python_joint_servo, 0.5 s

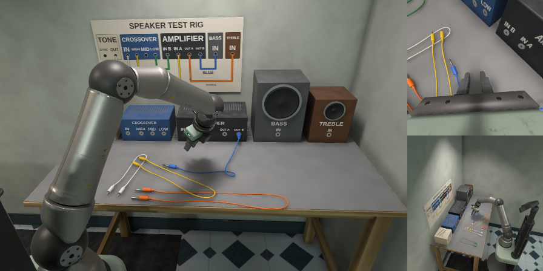R joints 40 27 0 96 35 63 -110, 513 -257 877, 32 39 -87, 78 -63 1, 23. Torso joints 363. Base. Camera -379 -356 1431, 87 5 -49, 4 -100 -3
arm.servo_j([0.700, 0.470, -0.007, 1.675, 0.603, 1.092, -1.914])
arm.gripper.move(0.023)
torso.move(0.363)
base.move(0.000, 0.000, 0.000)

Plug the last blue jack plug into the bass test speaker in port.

arm.servo_j([0.694, 0.414, 0.056, 1.820, 0.536, 1.127, -2.133])
